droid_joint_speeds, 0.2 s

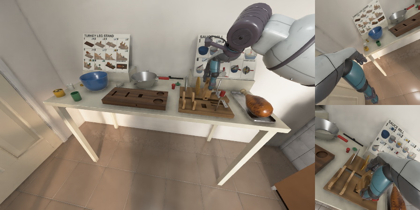R joints 127 57 -71 114 65 -92 63, 757 -261 171, 0 0 -100, 98 -20 0, 67, tips 22 13 153, 34 100 155, 9 100 155. L joints 23 71 65 107 82 -106 0, 469 689 239, 0 0 -100, -100 0 0, 119, tips 21 14 152, 30 -130 154, 6 -130 154. Torso joints 280. Base. Head 0 36. Camera 265 -1 394, 80 0 -59, 0 -100 0

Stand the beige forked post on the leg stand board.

[0.08, -0.50, -0.07, -0.18, -0.07, -0.16, 0.25, 0.56, 0.000, 0.000, 0.000, 0.000, 0.000, 0.000, 0.000, 0.000, 0.000, -0.01, 0.00, -0.02, 0.00, -0.01, 0.02, 0.00, 0.00, 0.000, 0.000, 0.000, 0.000, 0.000, 0.000, 0.000, 0.000, 0.000, 0.007, 0.000, 0.000, 0.00, 0.00, 0.00]
